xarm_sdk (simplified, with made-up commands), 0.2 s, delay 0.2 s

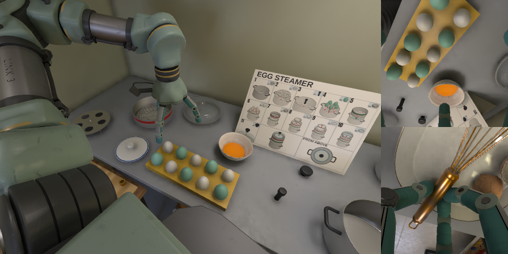R 498 -492 39, 1 0 -100, 9 -100 0, 9, tips 0 -23 147, 5 4 144, -8 4 144. L 349 345 216, 0 0 -100, 23 97 0, 142, tips 0 82 147, 70 -41 147, -70 -41 147. Base. Head 40 44. Camera 88 52 567, 55 46 -70, 64 -77 0
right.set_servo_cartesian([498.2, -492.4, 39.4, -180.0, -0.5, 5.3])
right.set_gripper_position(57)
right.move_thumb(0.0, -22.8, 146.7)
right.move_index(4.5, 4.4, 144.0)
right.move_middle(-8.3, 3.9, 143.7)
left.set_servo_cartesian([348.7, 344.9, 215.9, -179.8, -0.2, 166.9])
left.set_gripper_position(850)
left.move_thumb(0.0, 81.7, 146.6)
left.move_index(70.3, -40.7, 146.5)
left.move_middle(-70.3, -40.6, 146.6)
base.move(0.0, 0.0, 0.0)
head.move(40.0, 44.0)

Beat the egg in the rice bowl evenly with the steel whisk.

right.set_servo_cartesian([497.8, -491.6, 40.2, -180.0, -0.5, 5.3])
right.set_gripper_position(92)
right.move_thumb(0.0, -26.2, 146.9)
right.move_index(7.5, 6.0, 144.1)
right.move_middle(-11.9, 5.3, 143.9)
left.set_servo_cartesian([324.7, 442.1, 188.9, -179.7, -0.1, 167.0])
left.set_gripper_position(676)
left.move_thumb(0.0, 65.0, 146.9)
left.move_index(53.2, -30.0, 147.0)
left.move_middle(-54.0, -31.4, 147.1)
base.move(-0.1, -0.1, 0.0)
